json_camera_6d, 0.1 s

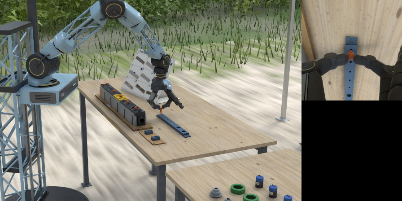R 60 44 2791, 2 95 31, 92 -13 36, 9, tips 0 -19 158, 30 115 166, 0 13 160, -30 113 167. Base. Camera 925, 0 -96 -30
{"arm": {"position": [0.060, 0.044, 2.791], "rotation": [-0.383, -0.276, 0.881, 0.923, -0.133, 0.360], "gripper": 0.009, "thumb": [0.000, -0.019, 0.158], "index": [0.030, 0.115, 0.166], "middle": [0.000, 0.013, 0.160], "ring": [-0.030, 0.113, 0.167]}, "base": [0.000, 0.000, 0.000]}

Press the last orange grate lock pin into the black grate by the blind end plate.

{"arm": {"position": [0.037, -0.004, 2.802], "rotation": [-0.384, -0.276, 0.881, 0.923, -0.132, 0.361], "gripper": 0.000, "thumb": [0.000, -0.015, 0.156], "index": [0.030, 0.110, 0.168], "middle": [0.000, 0.005, 0.157], "ring": [-0.030, 0.110, 0.168]}, "base": [0.000, 0.000, 0.000]}
